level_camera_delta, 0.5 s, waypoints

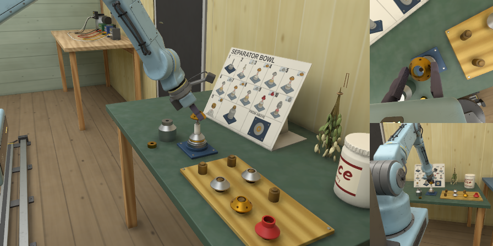R 44 334 871, 56 82 10, 19 -1 -98, 46. Base. Camera 449, 0 38 93, 100 0 0

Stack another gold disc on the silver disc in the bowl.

R500506502500500500490 B500500500
